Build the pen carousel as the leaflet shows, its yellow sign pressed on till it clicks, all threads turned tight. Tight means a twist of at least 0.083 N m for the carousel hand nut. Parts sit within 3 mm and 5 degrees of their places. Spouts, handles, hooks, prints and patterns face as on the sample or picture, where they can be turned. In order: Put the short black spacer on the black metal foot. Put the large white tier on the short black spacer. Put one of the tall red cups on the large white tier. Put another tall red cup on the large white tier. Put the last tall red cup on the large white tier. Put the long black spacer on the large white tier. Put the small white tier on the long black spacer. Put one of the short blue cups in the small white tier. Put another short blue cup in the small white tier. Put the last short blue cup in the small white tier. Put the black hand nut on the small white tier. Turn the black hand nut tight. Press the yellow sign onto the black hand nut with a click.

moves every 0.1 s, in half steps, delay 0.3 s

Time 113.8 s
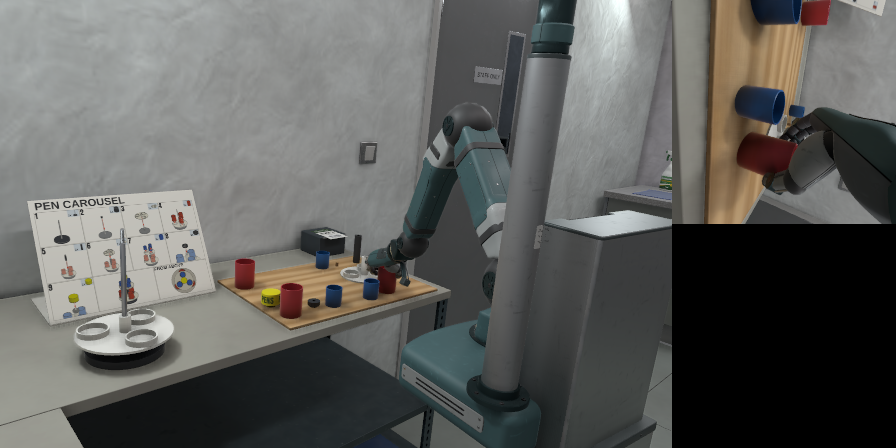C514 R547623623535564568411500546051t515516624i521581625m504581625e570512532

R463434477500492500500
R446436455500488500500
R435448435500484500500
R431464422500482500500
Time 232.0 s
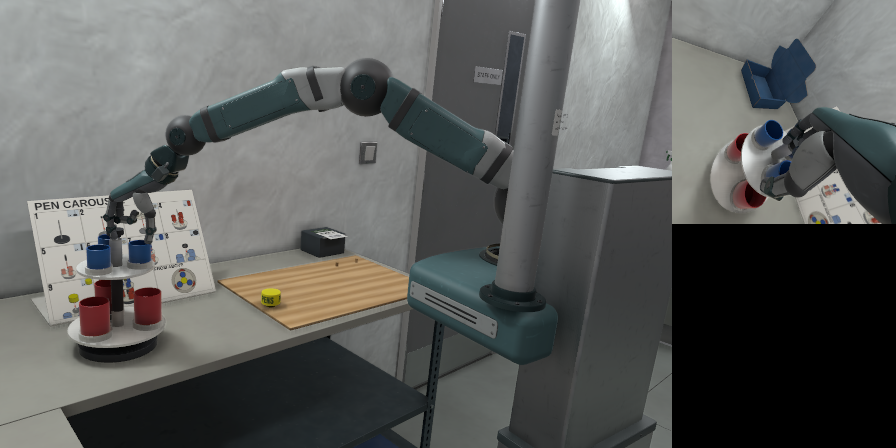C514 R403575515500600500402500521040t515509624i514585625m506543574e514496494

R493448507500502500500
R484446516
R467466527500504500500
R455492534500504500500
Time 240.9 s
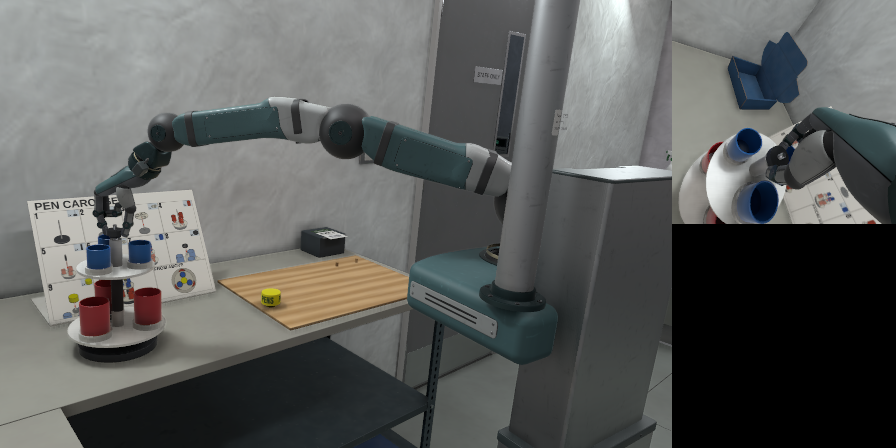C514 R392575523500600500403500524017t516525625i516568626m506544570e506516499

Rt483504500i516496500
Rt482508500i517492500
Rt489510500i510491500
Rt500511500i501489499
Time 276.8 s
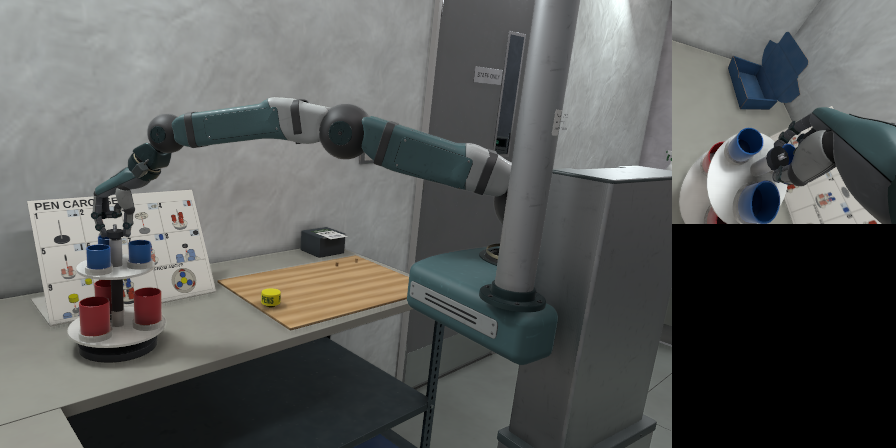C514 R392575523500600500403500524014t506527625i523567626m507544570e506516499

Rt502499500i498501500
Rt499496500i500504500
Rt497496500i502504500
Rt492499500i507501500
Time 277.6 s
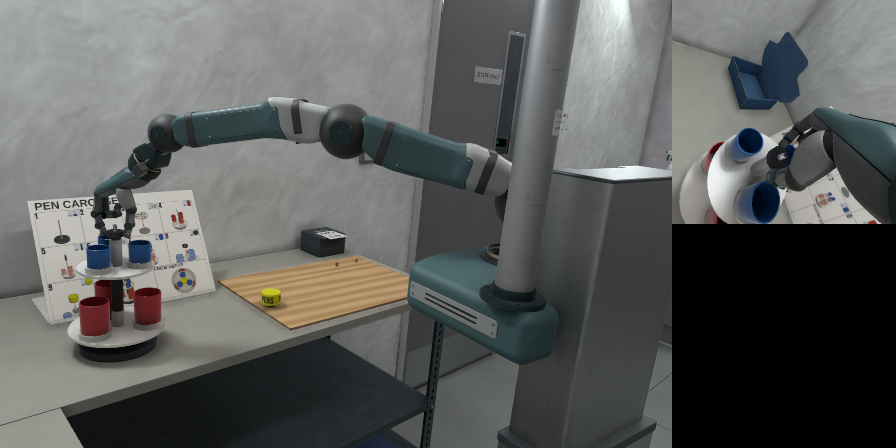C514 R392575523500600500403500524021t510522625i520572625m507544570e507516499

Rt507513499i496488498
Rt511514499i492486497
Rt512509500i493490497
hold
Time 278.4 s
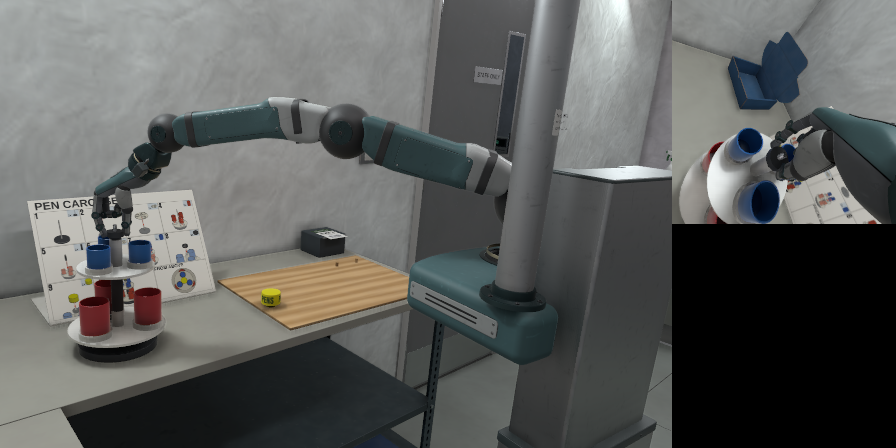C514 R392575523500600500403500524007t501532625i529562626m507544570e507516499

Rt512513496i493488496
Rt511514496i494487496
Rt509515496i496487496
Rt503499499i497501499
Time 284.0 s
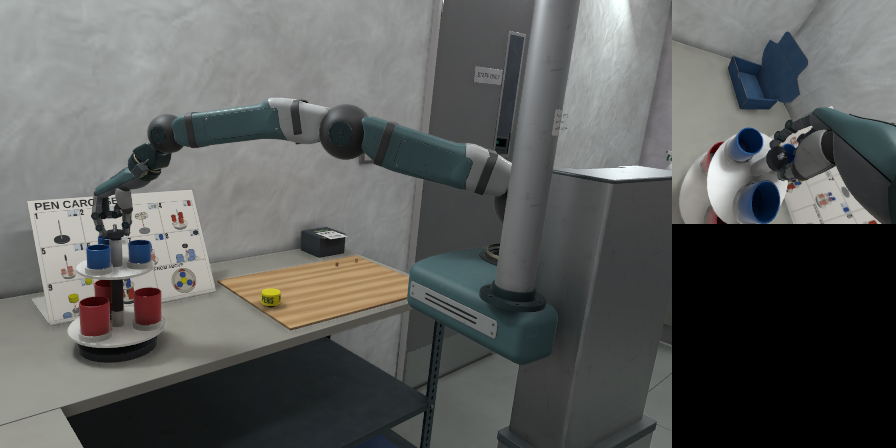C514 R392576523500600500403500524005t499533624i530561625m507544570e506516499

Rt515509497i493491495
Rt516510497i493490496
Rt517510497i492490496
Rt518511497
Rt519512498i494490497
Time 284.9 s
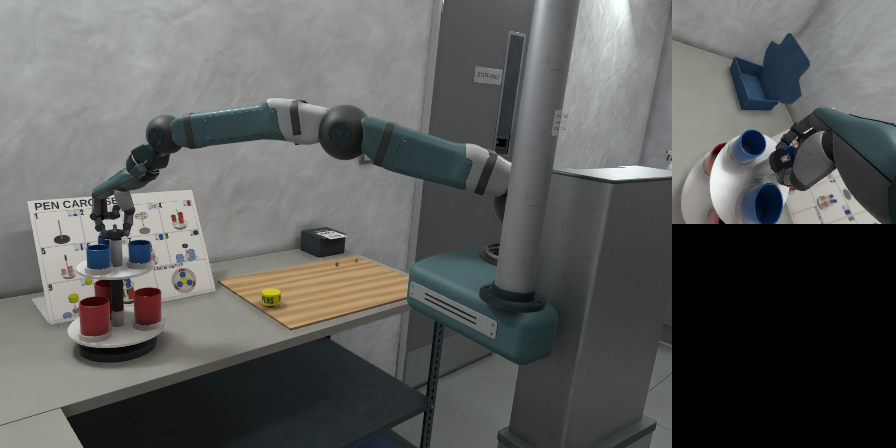C514 R391576522500600500403500523011t499529622i519564625m507544570e506516498

hold
Rt504498500
Ri500501500
hold
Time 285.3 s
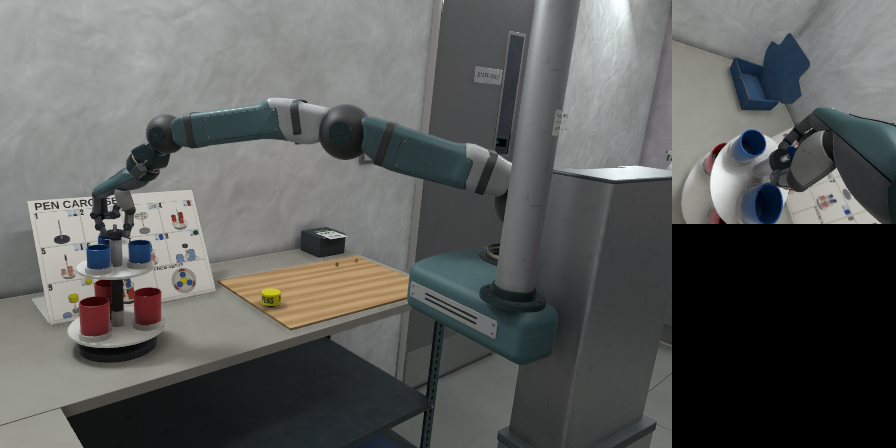C514 R392576522500600500403500523019t511524624i516570625m507544570e506516498

hold
Rm500499504
hold
Rt500495500i500504500
R504494516500504500500t500485500i500514500
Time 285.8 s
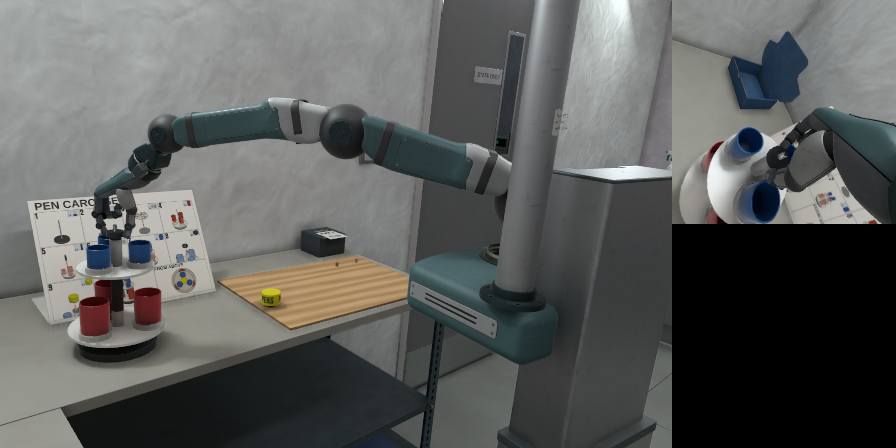C514 R392576523500600500403500524022t515522624i515573625m507544570e506516499

R511486534500506500500
R525486551496512501500i500508500
R541492564493520501500
R554502568490526504500
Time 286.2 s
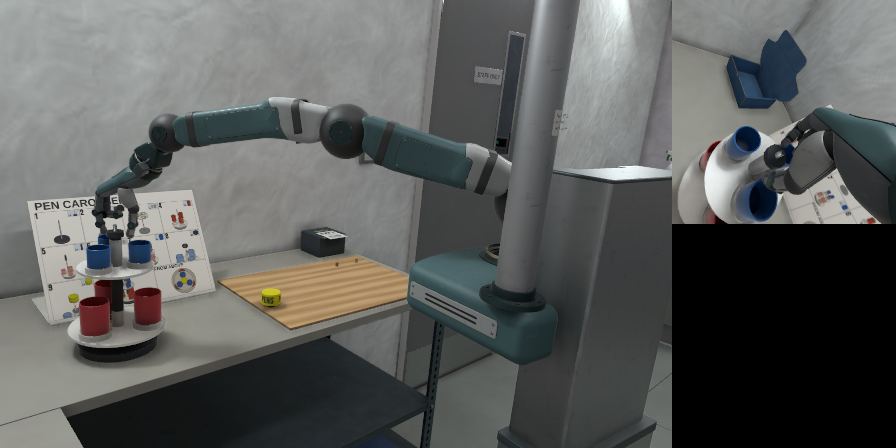C514 R392575525500600500403500525035t515513624i515581625m507543574e507516499

R564512566487532507500
R568518559484534507500
R568522554484534507500
R567526549486532508500
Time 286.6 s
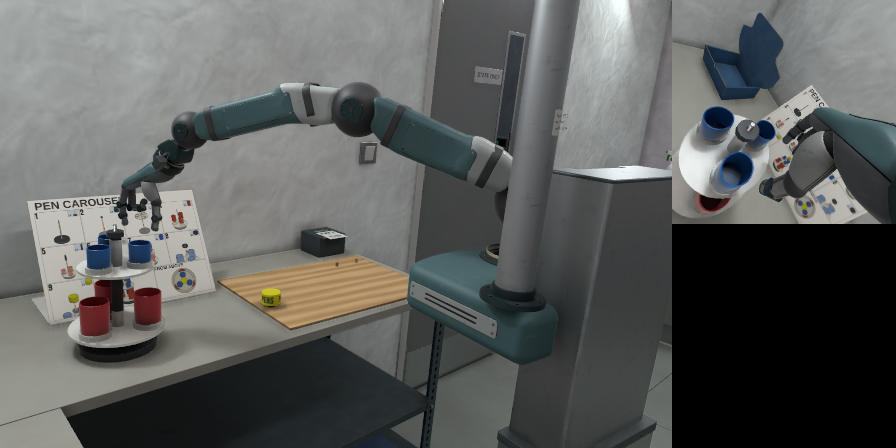C514 R401574538497600494409499541043t515507624i515586625m507543574e512506504

R567528547487532510500
R567528544486532511500
R568530542486534511500
R569532541487532513500
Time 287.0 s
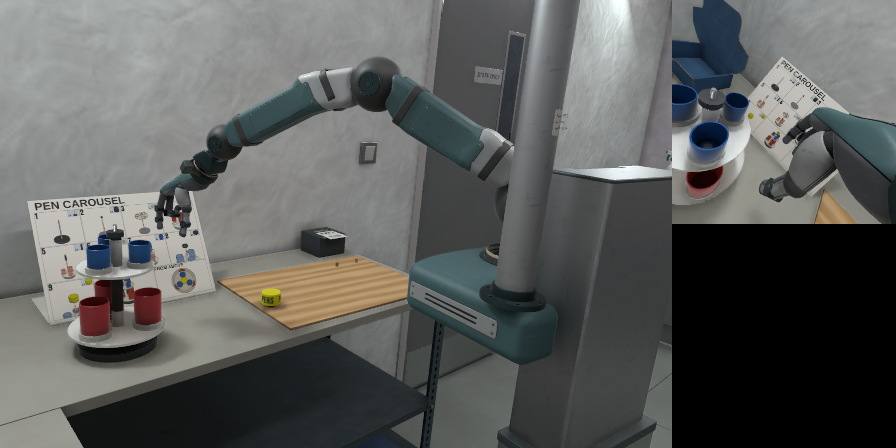C514 R415579548488598485421500562043t515507624i515586625m507543574e520494508

R568532540487532516500
R569534538489532517500
R571536537489532517500
R574538537489530517500
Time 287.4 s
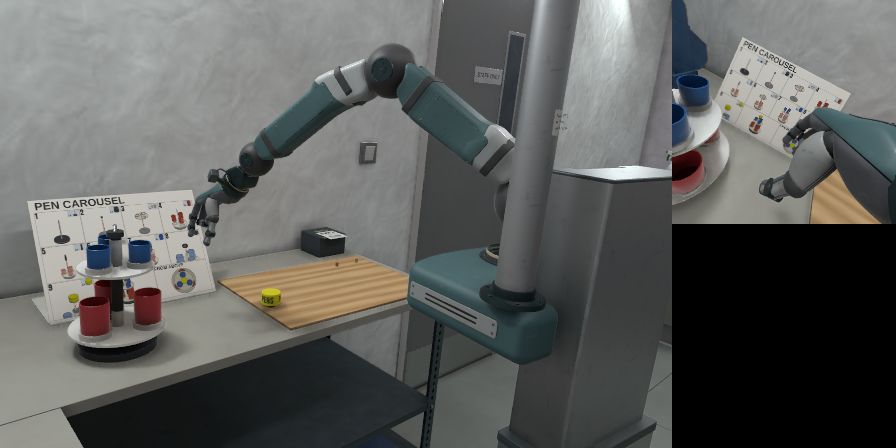C514 R429586557474594480439500579043t515507624i515586625m507543574e526488511

R574538537490530518500
R575540538492530520500
R575544538493530521500
R576548540494530523500
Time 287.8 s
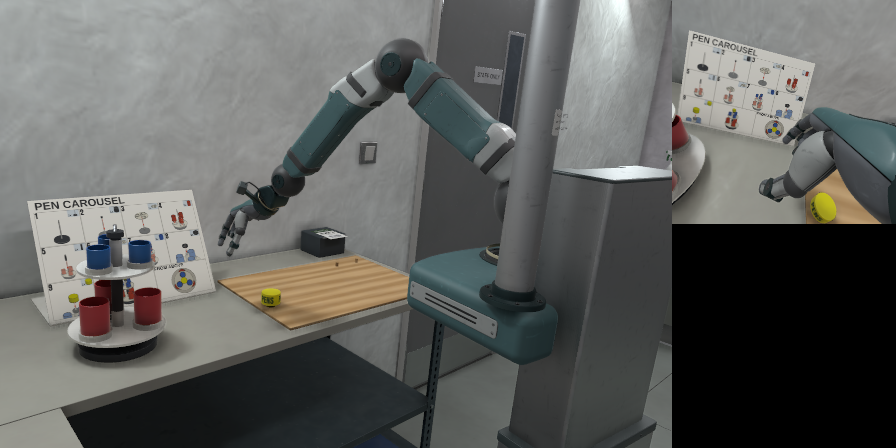C514 R443593564457588481459500591043t515507624i515586625m507543574e531485515

R578548541494530523500
R581552541496528521500
R581556541497528523500
R569560538499526521500
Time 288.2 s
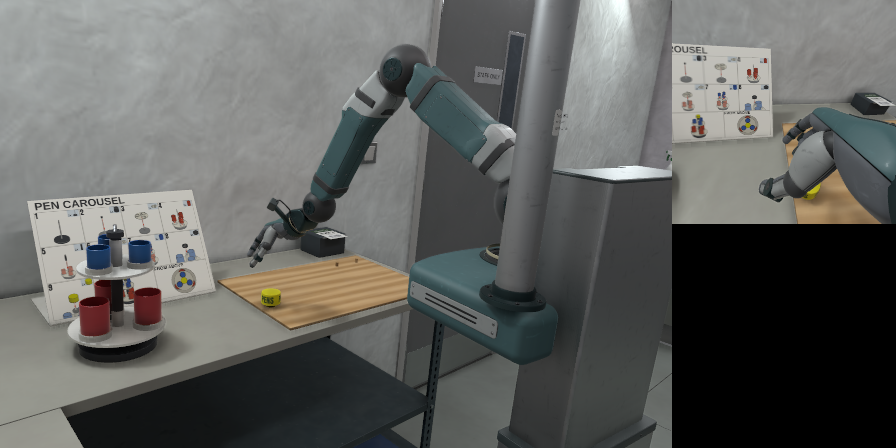C514 R458602573439579488481500598043t515507624i515586625m507543574e533487521

R557560534501520518500
R531554525501514513500
R507544516
R499526507500502503500
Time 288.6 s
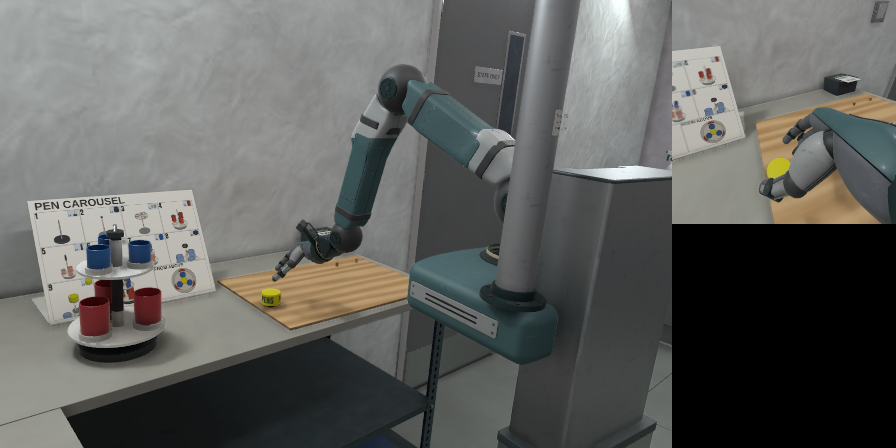C514 R473614581426568499500501600043t515507624i515586625m507543574e534495531

R500510503
hold
hold
hold
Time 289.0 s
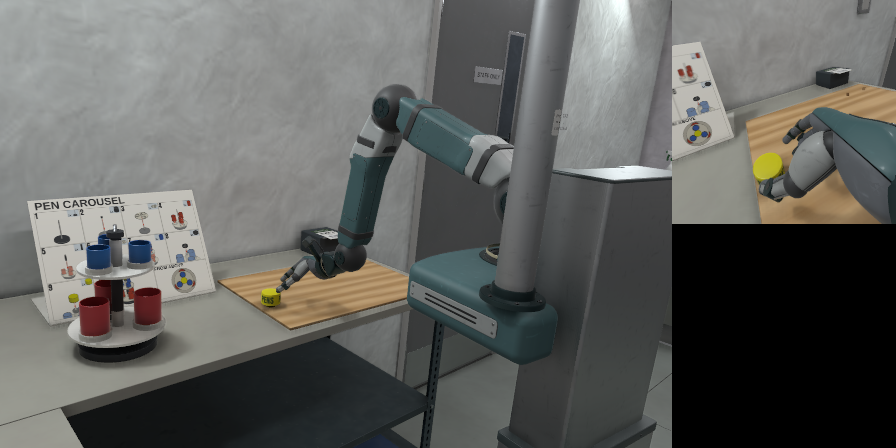C514 R475621584423564503504500600043t515507624i515586625m507543574e533505536

Rt500499501i501502501m499500503
R500500500t500494501i502508501m499501517
Rt500487500i504512501m498519539
Rt500484499i505516499m498552546
Rt501487498i504511498m499555532
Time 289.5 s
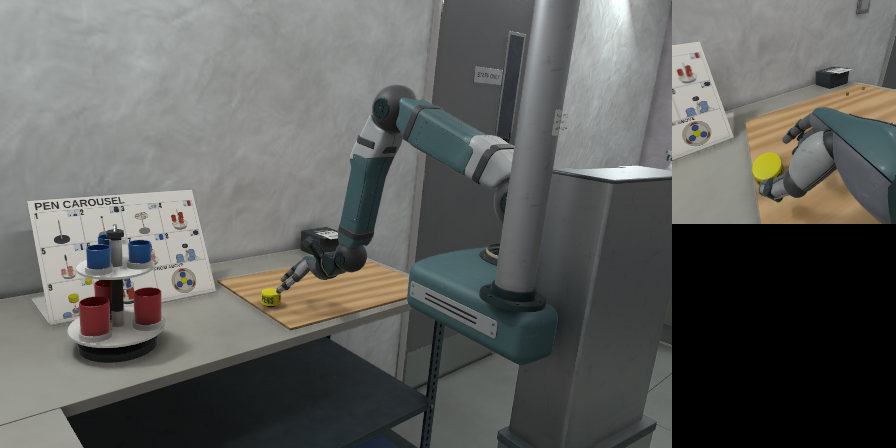C514 R475621584423564503504500600045t515506625i515588626m506543576e533505536

Rm500542510
Rm500520500
hold
Rt500503501i500497501m500497499
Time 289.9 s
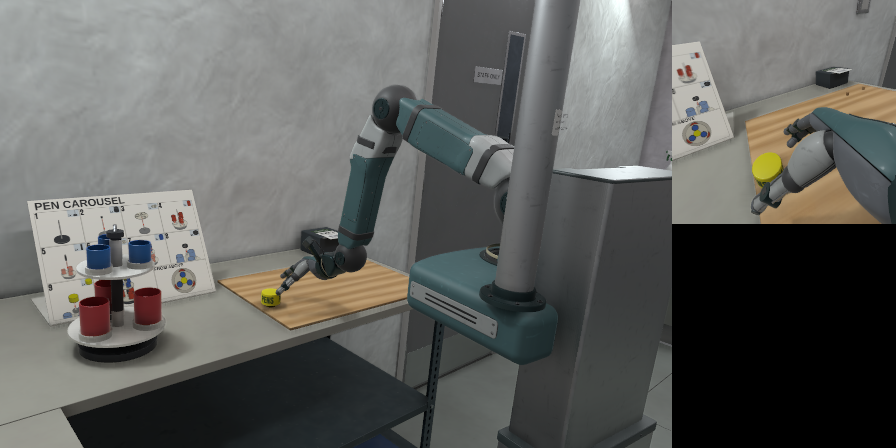C514 R475621584423564503504500600095t515489623i520604625m504594626e533505536

R493510501t500512501i500488501m500489499
R484522501500498500500m500488500
R479530501t499513500i500489499m500487500
R477532500500496500500t499510500i500497500m500494501
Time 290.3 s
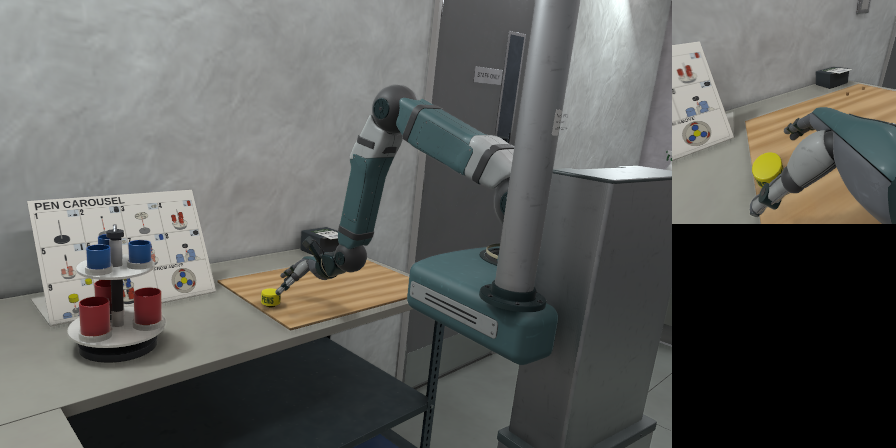C514 R475622584423564503504500600096t516489623i521603625m504603625e533505536

R479526501t500506500i500495500m500495500
R484522501500498500500t500503500m500499500
R492514503i500498500m500498500
Rt500504500i500499500
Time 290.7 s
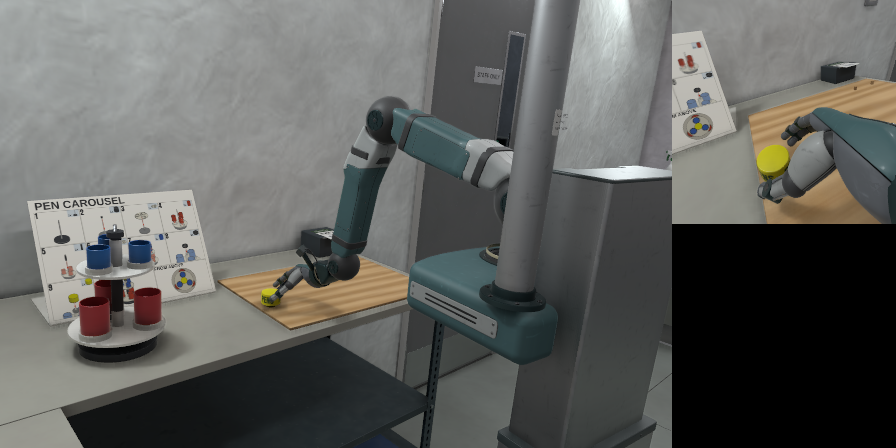C514 R470628584423564501502500600070t515505624i521591625m504589625e530511537

Rt500501500i501498500m500498500
hold
Rt500503500i500497500m500497500
Rt500505500i500495500m500495500
Ri500495500m500495500
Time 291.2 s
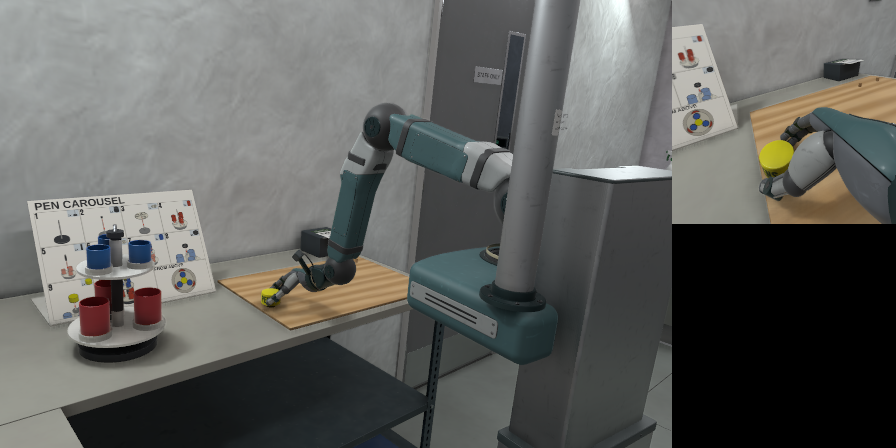C514 R469630584423564501502500600064t515508624i521587625m504587625e529515537

Rt500504500i500495500m500495500
Rt500504500i500495500m500495500
Rt500504500i500495500m500495500
Rt500504500i500495500m500495500
Rt500499500i500495500m500495500
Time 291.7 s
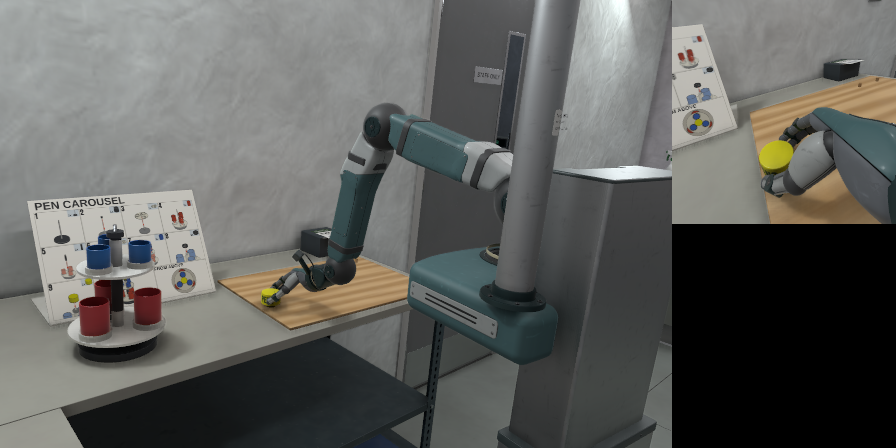C514 R469630584423564501502500600053t515513624i521581625m504581625e529515537

Rt500504500i500498500m500499500
Rt501520496i499489498m500495498
Rt503535491i499481495m500491497
Rt503539488i499476493m500488496
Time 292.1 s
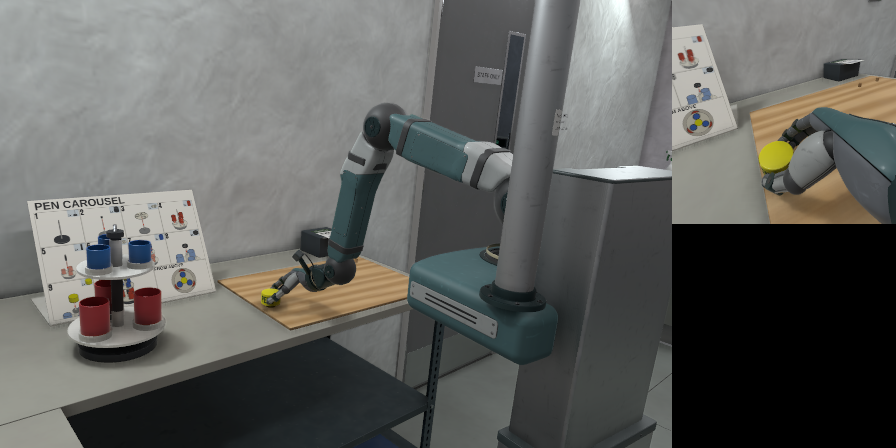C514 R469630584423564501502500600047t515514624i521575625m504575626e529515537

Rt504539487i499474492m500485496
R500488500
R499474499
R494458494500498500500t503539487m501486496
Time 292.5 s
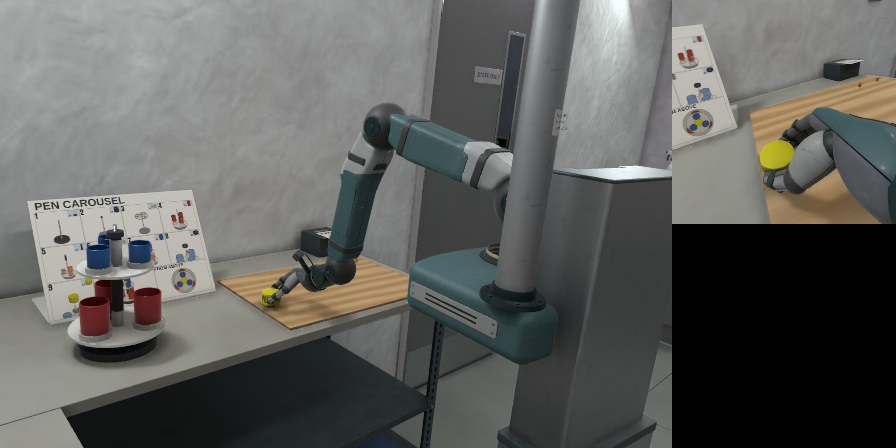C514 R469630584423564501502500600043t515518624i521575625m504575625e529515537

R489446489
R475430480500494500500
R462422470500490500500
R449422460500488500500
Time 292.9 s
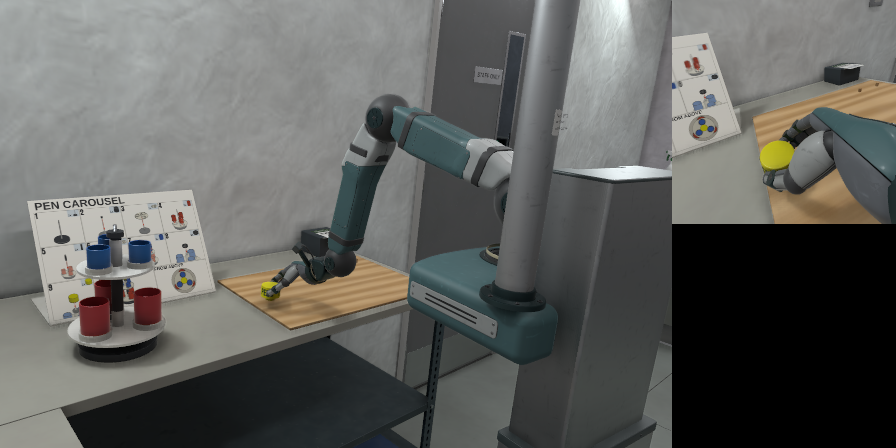C514 R468624584423564501501500600042t515518624i520575625m503575625e529510536

R442422456500486500500
R438424452500486500500
R433428448500486500500
R431430448500486500500
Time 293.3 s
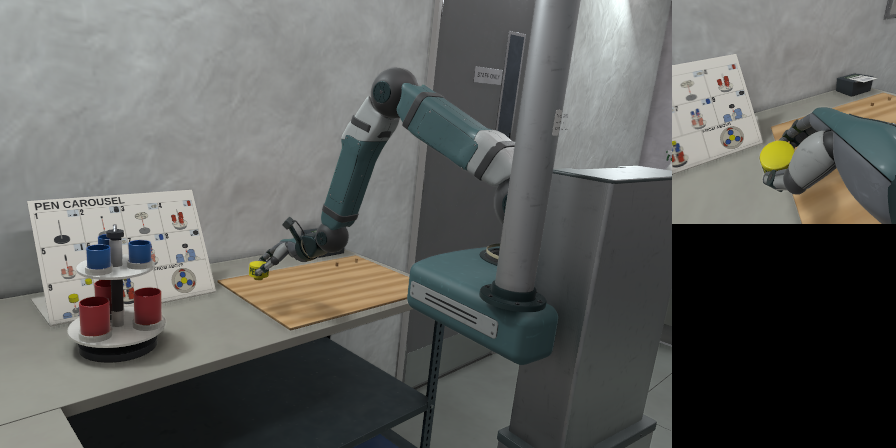C514 R459608577423564495494500600042t515518624i520575625m503575625e531497528

R429432446500486500500
R431434445500486500500
R429436443500486500500
R428438442500486500500
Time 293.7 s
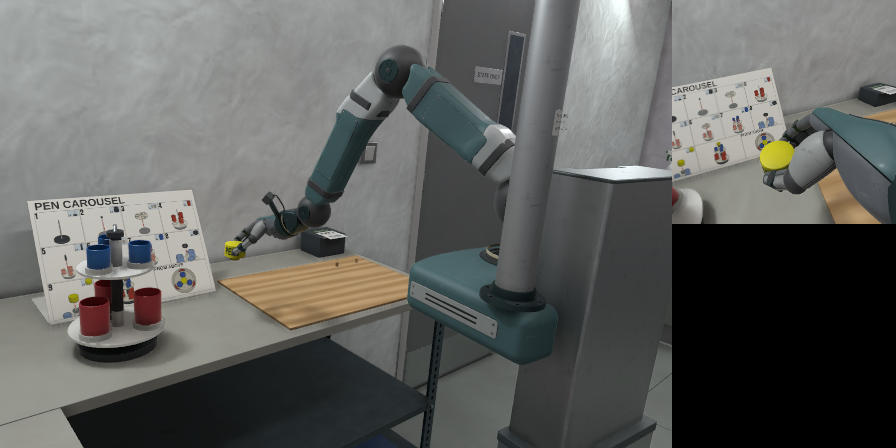C514 R446592566424564487484500599042t515518624i520575625m503575625e531488519

R426438443500486500500
R426442443500486500500
R425442442500486500500
R425446439501486501500t502539487
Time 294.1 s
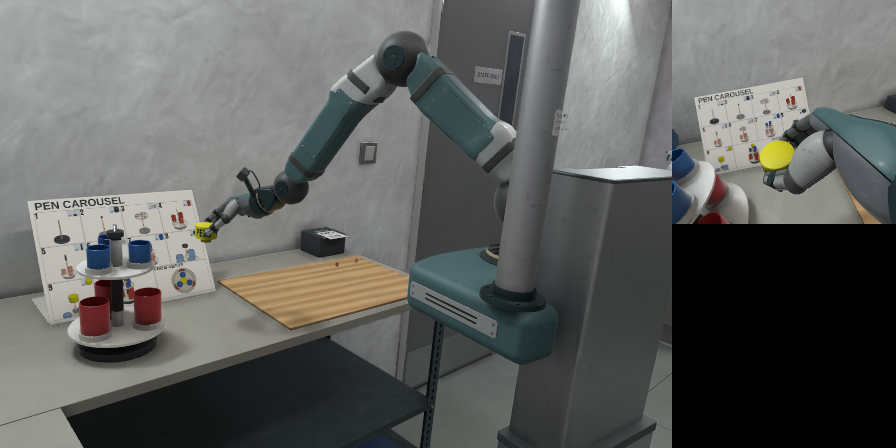C514 R430579554426564479473500596042t515518624i520575625m503575625e531482510

R425450439500486503500
R422456439499488501500
R422462439500488500500
R429476443500488500500
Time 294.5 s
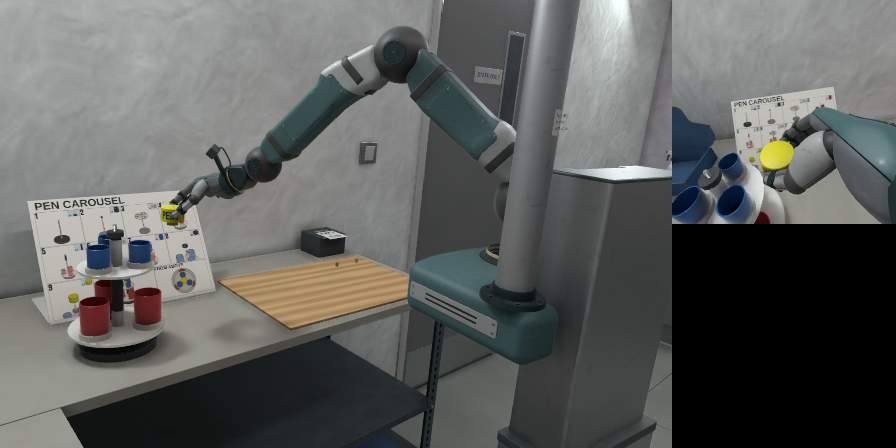C514 R415567542429564472463500593042t515518624i520575625m503575625e529481504

R439490451500490500500
R452502460500492500500
R466508472
R482508484500498503500
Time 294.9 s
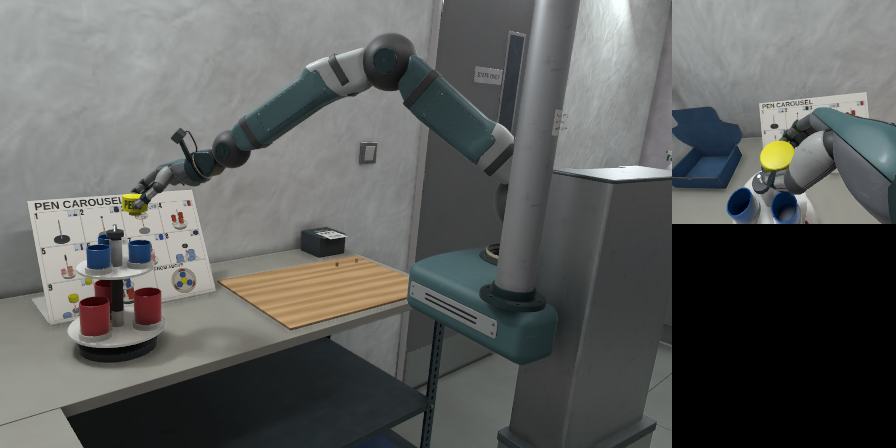C514 R399560529432564465455500589042t514518624i520575625m503575625e524485500

hold
hold
R500498500500500500500
hold
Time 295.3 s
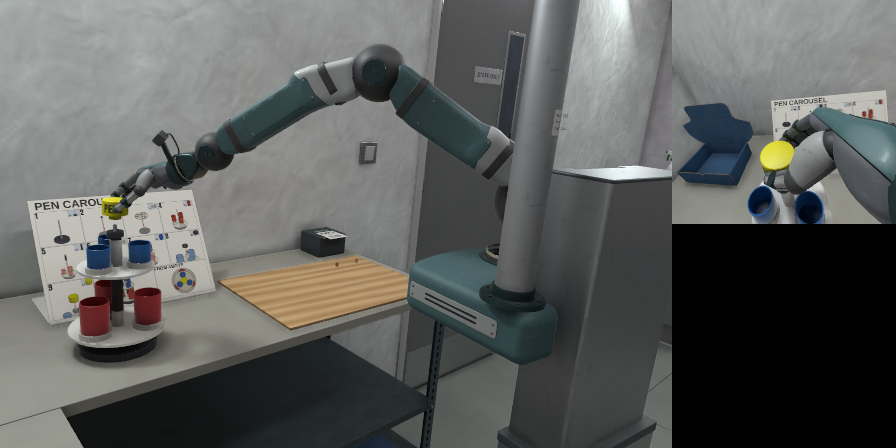C514 R393562524433564463452500588042t514518624i520575625m503575625e519490498

hold
R500506500500500497500
R500514500499500496500
R499516501
R499514501
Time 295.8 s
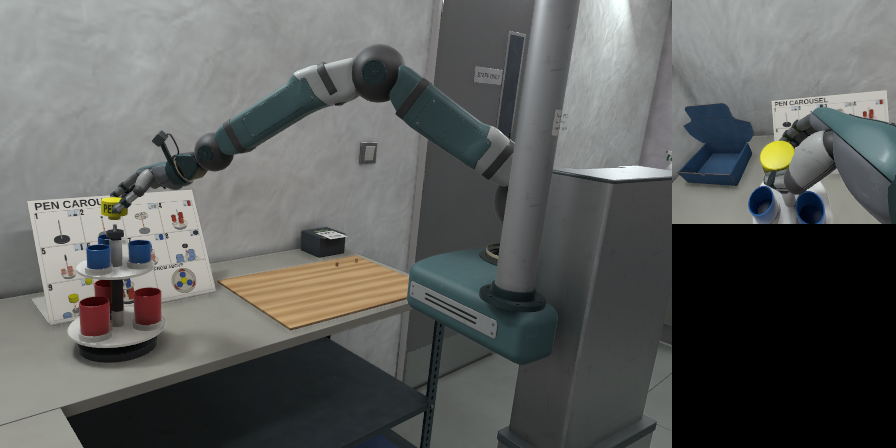C514 R392562524433564463452500588042t514518624i520575625m503575625e519490498

R500508500501500499500
R500504497
R501502496500500500500
R503500497500500500500
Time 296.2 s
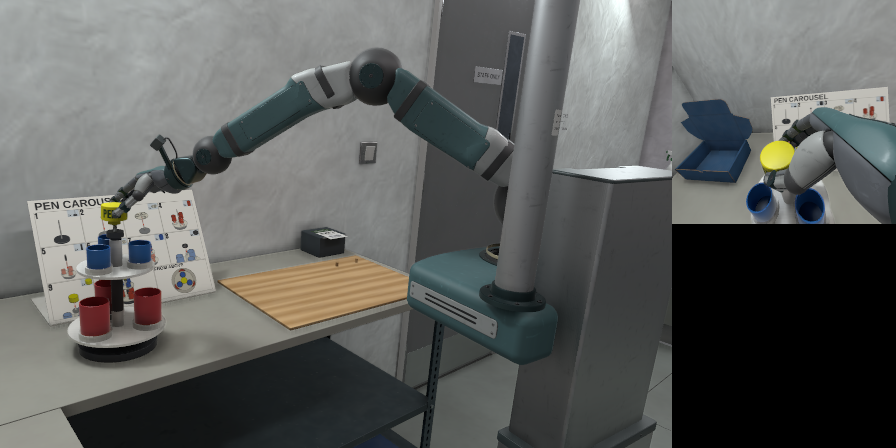C514 R392564524434565463452502588042t514518624i520575625m503575625e518491498

R504500501
R504500504
R501504501
R497508500
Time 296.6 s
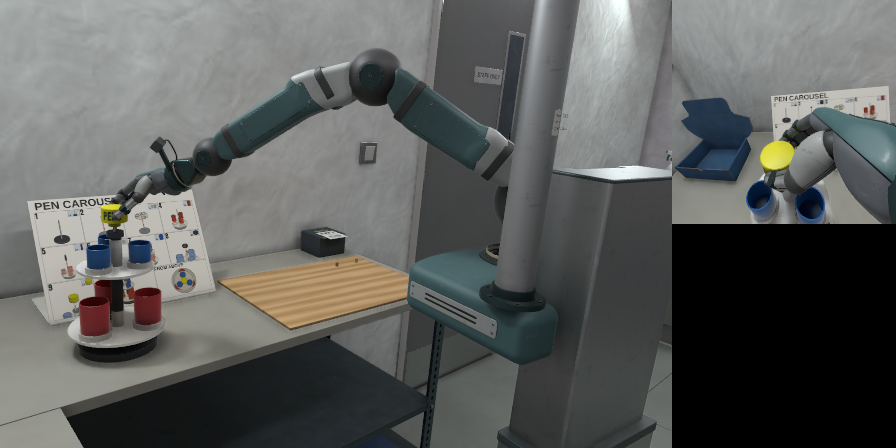C514 R392565524434565463452502588042t514518624i520575625m503575625e518491498

hold
hold
hold
hold
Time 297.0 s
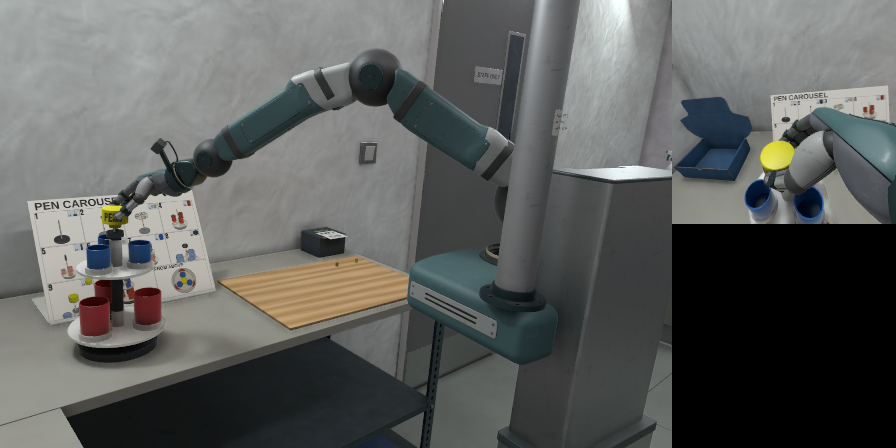C514 R393566524434566463452502588042t514518624i520575625m503575625e518492498

R500506500
R500514500t504540486i500473492m501485496
R500516500
R500520500
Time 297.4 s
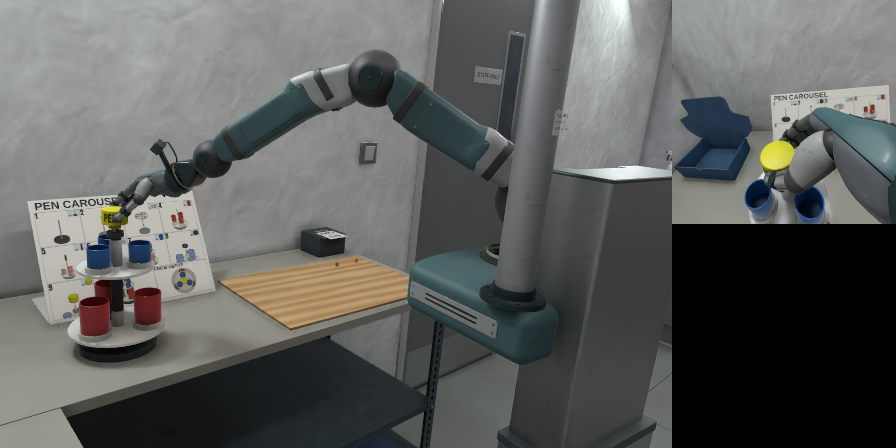C514 R392566524434566463452502588042t514518624i520575625m503575625e518492498

R500526500
R500530500t502541485
R499536501
R497540500t503541486
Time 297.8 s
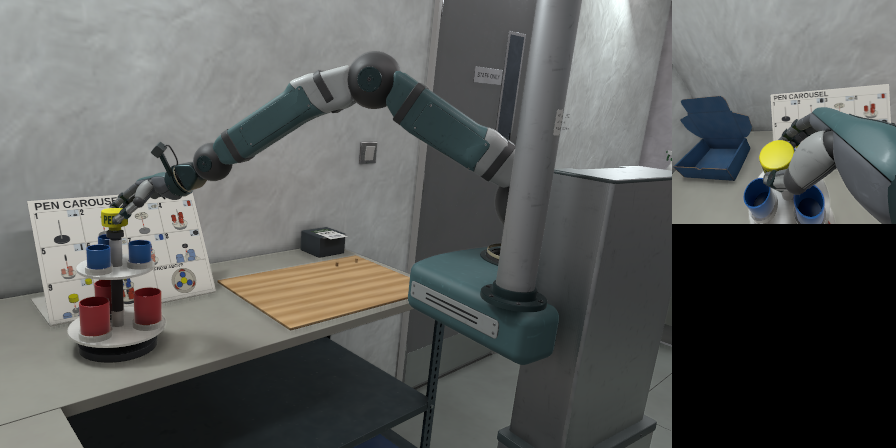C514 R392567524434565463452501588042t515518624i522574625m504575625e517493498

R497542500
R497538500
R497528500
R497516500
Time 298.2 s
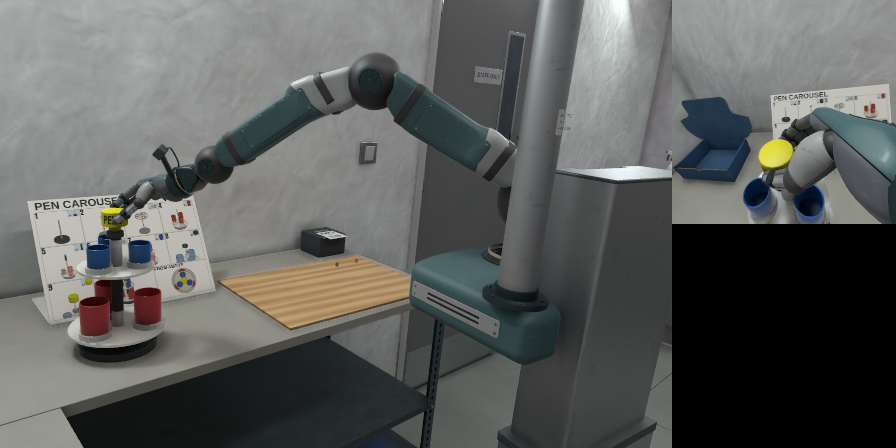C514 R393568524433564463452500588042t517518624i522575625m505575625e517494499

R497506500
R497498500
R497496500
R499494499
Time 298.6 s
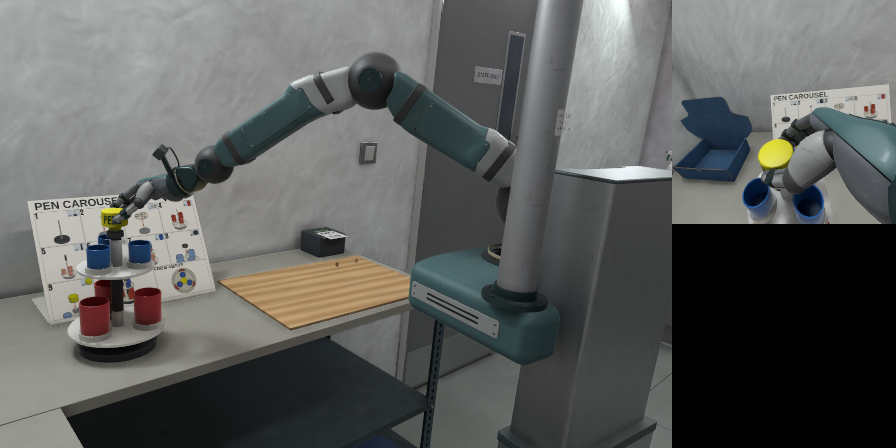C514 R393568524433565463452500588042t518518624i522574625m505575625e517493498

hold
Rt505542485
hold
hold
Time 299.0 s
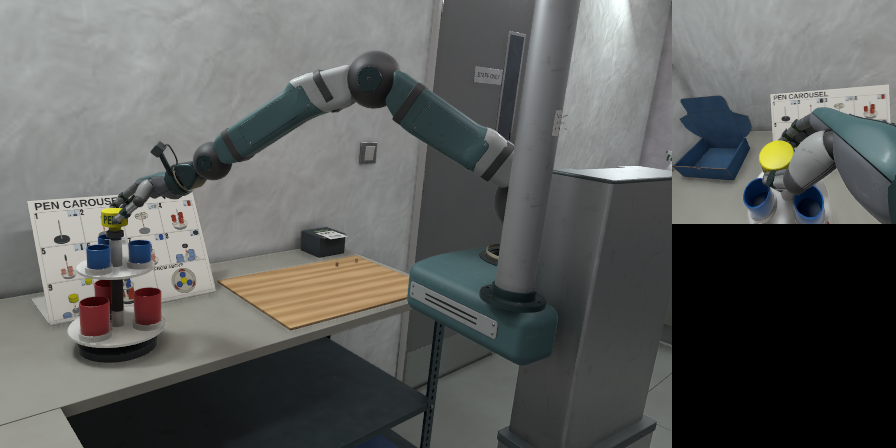C514 R393567524434566463452501588042t515517624i521574625m504575625e517492498

R501500501
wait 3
Rt503527494i499484497m500491498
Rt500505500i500497500m500498500
Rt500498500i500502500m500502500
Rt500497500i500504500m500504500
Rt500493499i500508500m500508500
Rt500490499i500511500m500510500
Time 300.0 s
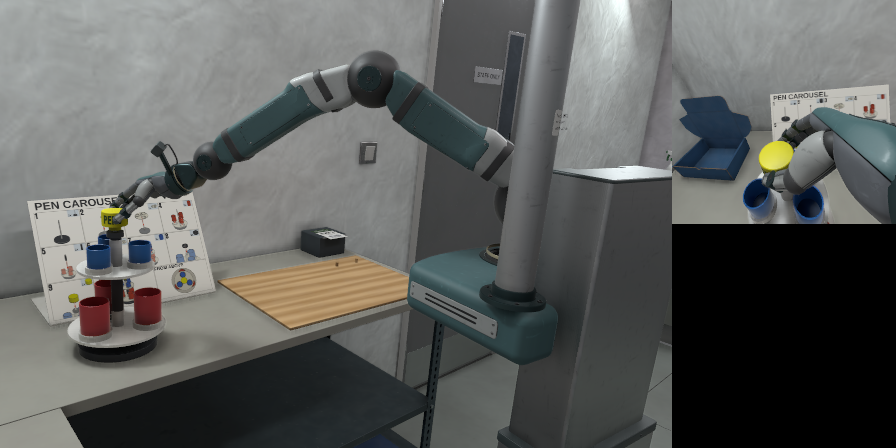C514 R393567524434566463452501588045t515515625i522575626m504575625e517492498

Rt500494500i500507500m500506500
Rt500499500
hold
Rt500502500
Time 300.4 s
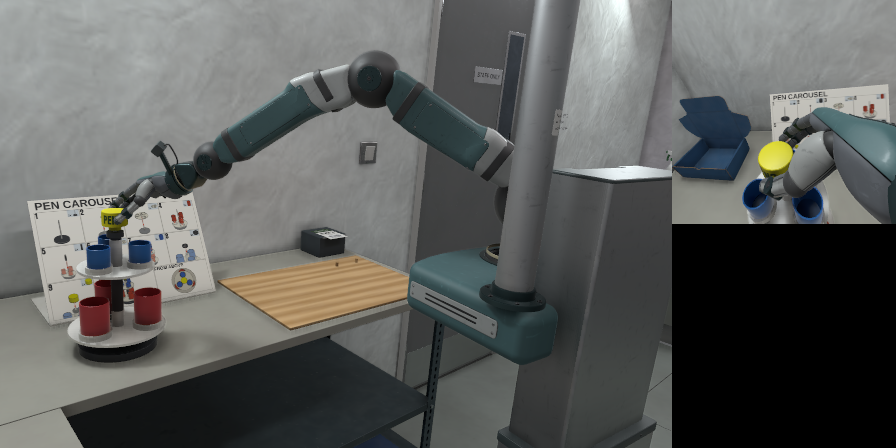C514 R393567524434566463452501588063t515507624i522585626m504584625e517492498

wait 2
R504480501
R511460506500502500500
R520446508
R527444513500502500500
R534444520500504500500
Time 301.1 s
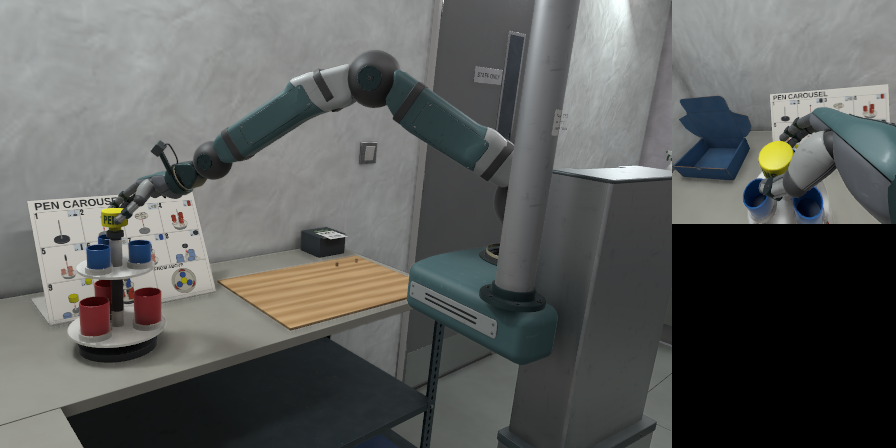C514 R393566524434566463452502588063t515508624i522586626m504585625e518492498

R544446524500506500500
R548452525500506500500
R548460525500506500500
R541472521499506499500
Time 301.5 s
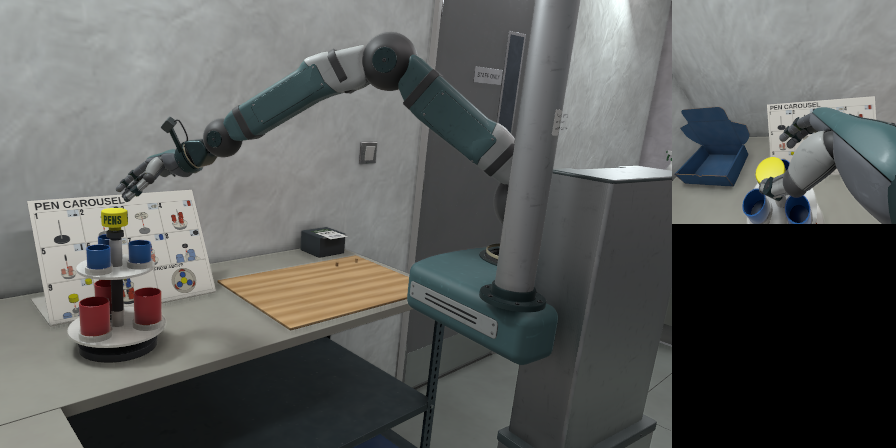C514 R398554527433565464454501589063t515508624i522586626m504585625e524483498

R530480516
R517490508
hold
R500500503500500500500
